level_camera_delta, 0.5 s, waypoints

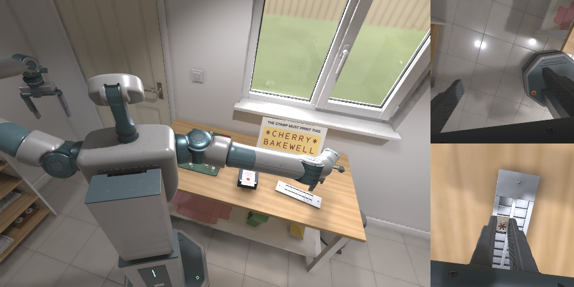R 603 1020 760, -1 100 1, -45 0 -89, 18. L -783 655 893, 0 100 0, 98 0 18, 128. Base. Camera 1112, 3 67 74, 100 -4 0

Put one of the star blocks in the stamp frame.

R520524491499501498482 L500500500 B500500500
